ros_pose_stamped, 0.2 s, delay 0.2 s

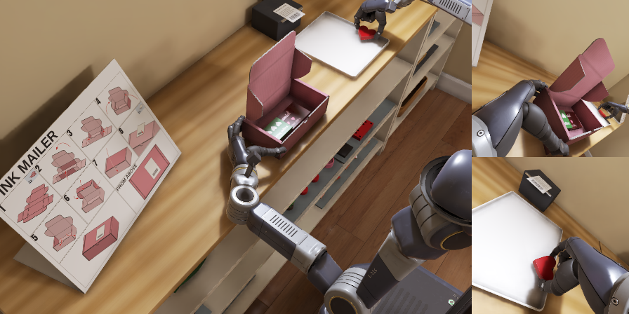R 561 -506 829, 0 0 -100, 100 -4 0, 34, tips 15 13 124, 14 81 125, 6 43 67, -10 40 60, -21 40 54. L 548 65 851, -4 -97 -22, -100 6 -6, 96, tips 15 22 118, 21 -115 119, 4 -112 122, -13 -110 120, -29 -106 101. Base. Camera 87 763 1816, 38 -49 -79, -78 -63 1
right_pose: {position: {x: 0.5610, y: -0.5062, z: 0.8286}, orientation: {x: -0.722, y: -0.692, z: 0.000, w: 0.002}}
right_gripper: {position: 0.0337}
right_thumb: {thumb_x: 0.0150, thumb_y: 0.0132, thumb_z: 0.1244}
right_index: {index_x: 0.0145, index_y: 0.0805, index_z: 0.1254}
right_middle: {middle_x: 0.0062, middle_y: 0.0433, middle_z: 0.0670}
right_ring: {ring_x: -0.0096, ring_y: 0.0402, ring_z: 0.0596}
right_little: {little_x: -0.0211, little_y: 0.0400, little_z: 0.0542}
left_pose: {position: {x: 0.5480, y: 0.0647, z: 0.8510}, orientation: {x: 0.523, y: -0.581, z: 0.444, w: 0.438}}
left_gripper: {position: 0.0960}
left_thumb: {thumb_x: 0.0152, thumb_y: 0.0222, thumb_z: 0.1179}
left_index: {index_x: 0.0211, index_y: -0.1149, index_z: 0.1192}
left_middle: {middle_x: 0.0042, middle_y: -0.1116, middle_z: 0.1215}
left_ring: {ring_x: -0.0128, ring_y: -0.1101, ring_z: 0.1201}
left_little: {little_x: -0.0285, little_y: -0.1060, little_z: 0.1009}
base: {forward: 0.0000, left: 0.0000, turn_left: 0.000}

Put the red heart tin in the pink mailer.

right_pose: {position: {x: 0.5610, y: -0.5055, z: 0.8618}, orientation: {x: -0.722, y: -0.692, z: 0.000, w: 0.002}}
right_gripper: {position: 0.0192}
right_thumb: {thumb_x: 0.0153, thumb_y: 0.0256, thumb_z: 0.1232}
right_index: {index_x: 0.0155, index_y: 0.0685, index_z: 0.1244}
right_middle: {middle_x: 0.0062, middle_y: 0.0433, middle_z: 0.0640}
right_ring: {ring_x: -0.0096, ring_y: 0.0412, ring_z: 0.0566}
right_little: {little_x: -0.0211, little_y: 0.0410, little_z: 0.0522}
left_pose: {position: {x: 0.5481, y: 0.0647, z: 0.8510}, orientation: {x: 0.524, y: -0.580, z: 0.443, w: 0.438}}
left_thumb: {thumb_x: 0.0138, thumb_y: 0.0138, thumb_z: 0.1204}
left_index: {index_x: 0.0206, index_y: -0.1063, index_z: 0.1230}
left_middle: {middle_x: 0.0046, middle_y: -0.1079, middle_z: 0.1220}
left_ring: {ring_x: -0.0121, ring_y: -0.1029, ring_z: 0.1222}
left_little: {little_x: -0.0285, little_y: -0.1059, little_z: 0.1010}
